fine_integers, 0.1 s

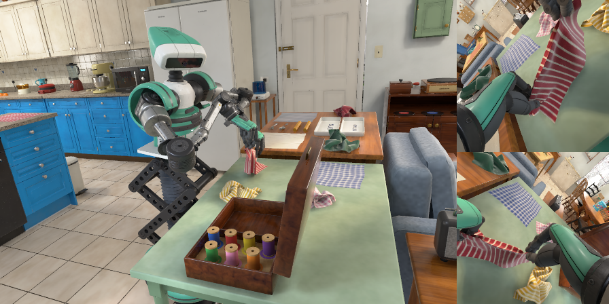R 404 -59 156, 0 -1 -100, 100 6 0, 0, tips 15 36 126, 23 49 125, 8 50 126, -10 43 56, -22 41 51. L 378 93 61, 0 1 -100, -97 24 0, 0, tips 15 -38 125, 22 -51 126, 4 -48 126, -13 -47 121, -28 -49 109. Base. Camera 812 -1269 564, -37 87 -32, 93 36 -9
40390,-5890,15604,21420,22822,-143,0,1497,3640,12552,2306,4918,12526,834,4953,12615,-1007,4277,5600,-2177,4144,5087,37824,9301,6068,-19384,24710,104,0,1502,-3791,12520,2158,-5062,12577,387,-4781,12625,-1272,-4727,12118,-2770,-4919,10870,0,0,0

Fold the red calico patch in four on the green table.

40508,-5872,15670,21018,23192,-142,0,1695,5898,11746,2058,4044,12110,563,3910,12017,-1061,4229,5652,-2131,4123,5105,38418,10108,8135,-19168,24879,105,0,1596,-5291,12046,2040,-4223,12292,435,-4357,12416,-1272,-4721,12119,-2766,-4924,10869,0,-7,1
